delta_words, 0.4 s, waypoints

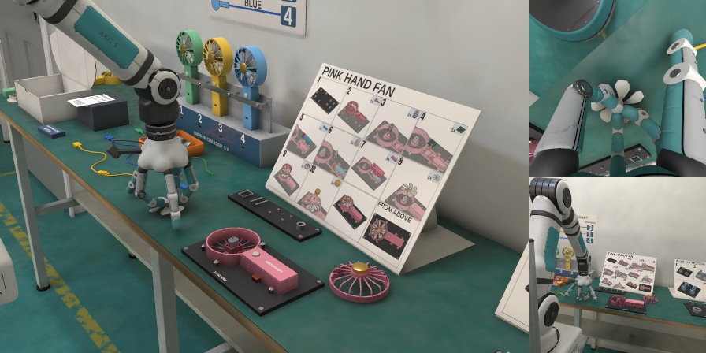R -202 532 1076, 1 100 1, 80 -1 60, 12, tips 0 -14 132, 102 -33 138, 8 11 132, -9 12 132, -101 -33 139. Base. Camera 545, 0 40 92, 100 0 0

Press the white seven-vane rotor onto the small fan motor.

R right 26 up 33 near 34 tipaway 7 cw 2 tipright 10 close 12t500518483i492503505m489485486r511485485l507502505 B500500500
